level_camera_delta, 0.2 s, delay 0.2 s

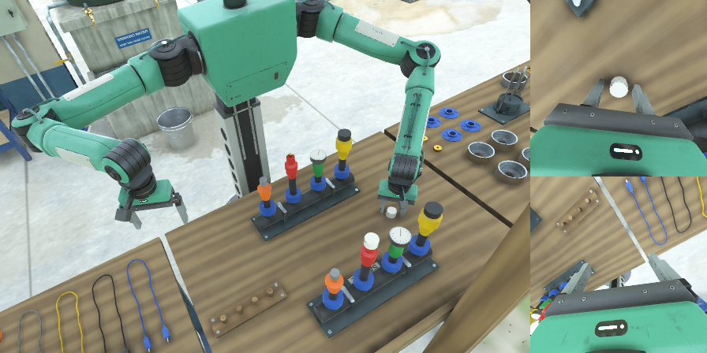R -330 662 507, 1 100 0, -100 1 -7, 108. L 328 961 714, -1 100 0, -95 0 32, 53. Base. Camera 983, -8 72 69, 99 11 0

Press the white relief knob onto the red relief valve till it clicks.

R500500500 L500507501500500500468 B500500500
